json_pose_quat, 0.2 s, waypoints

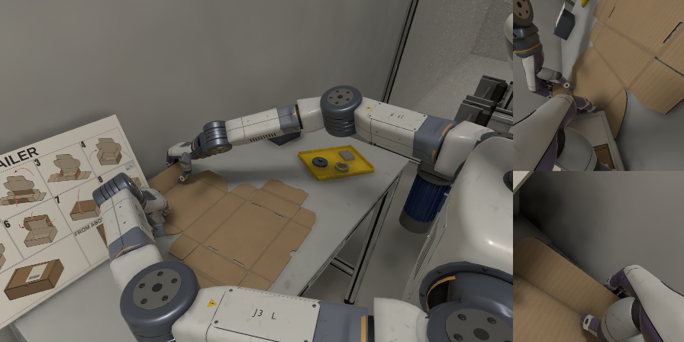R 801 -141 31, 17 -1 -99, 99 1 17, 18, tips 24 31 124, 17 64 125, 4 64 125, -12 64 121, -28 68 109. L 725 58 26, 36 1 -93, -1 100 1, 95, tips 20 10 124, 21 -102 124, 4 -97 125, -12 -110 119, -28 -120 89. Base. Camera 171 491 675, 41 -71 -57, -84 -54 7
{"right": {"position": [0.801, -0.141, 0.031], "rotation": [0.064, 0.700, 0.709, 0.058], "gripper": 0.018, "thumb": [0.024, 0.031, 0.124], "index": [0.017, 0.064, 0.125], "middle": [0.004, 0.064, 0.125], "ring": [-0.012, 0.064, 0.121], "little": [-0.028, 0.068, 0.109]}, "left": {"position": [0.725, 0.058, 0.026], "rotation": [0.181, -0.005, 0.983, 0.006], "gripper": 0.095, "thumb": [0.020, 0.010, 0.124], "index": [0.021, -0.102, 0.124], "middle": [0.004, -0.097, 0.125], "ring": [-0.012, -0.110, 0.119], "little": [-0.028, -0.120, 0.089]}, "base": [0.000, 0.000, 0.000]}

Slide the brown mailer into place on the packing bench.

{"right": {"position": [0.805, -0.139, 0.028], "gripper": 0.062, "thumb": [0.015, 0.010, 0.124], "index": [0.020, 0.087, 0.125], "middle": [0.004, 0.081, 0.125], "ring": [-0.012, 0.078, 0.121], "little": [-0.028, 0.082, 0.109]}, "left": {"position": [0.722, 0.056, 0.024], "rotation": [0.173, -0.012, 0.985, 0.008], "gripper": 0.090, "thumb": [0.015, 0.008, 0.124], "index": [0.021, -0.095, 0.125], "ring": [-0.012, -0.111, 0.119], "little": [-0.028, -0.119, 0.091]}}
